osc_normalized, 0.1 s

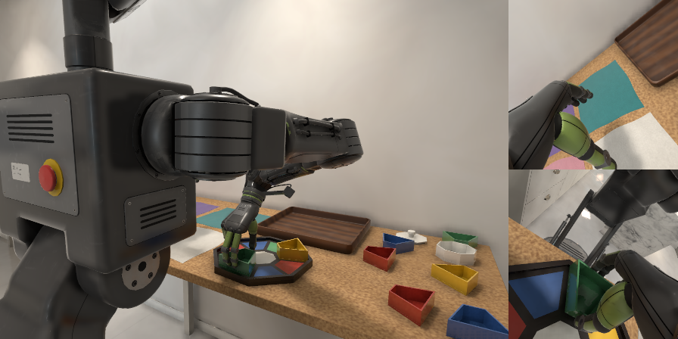R 373 -51 47, 0 1 -100, -100 9 0, 68, tips 15 5 125, 24 88 125, 6 88 126, -10 43 56, -22 42 51. L 546 197 210, 0 0 -100, -100 0 0, 96, tips 15 12 123, 21 -106 124, 4 -106 125, -13 -107 122, -28 -104 102. Base. Camera -263 -453 386, 86 49 -14, 50 -87 1

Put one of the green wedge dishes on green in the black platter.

[0.000, 0.000, -0.021, 0.000, 0.000, 0.000, -0.12, 0.000, 0.000, 0.000, 0.000, 0.000, 0.000, 0.000, 0.000, 0.000, 0.000, 0.000, 0.000, 0.000, 0.000, 0.000, 0.000, 0.000, 0.000, 0.000, 0.000, 0.000, -1.00, 0.000, 0.000, 0.000, 0.000, 0.000, 0.000, 0.000, 0.000, 0.000, 0.000, 0.000, 0.000, 0.000, 0.000, 0.000, 0.000, 0.000, 0.000]
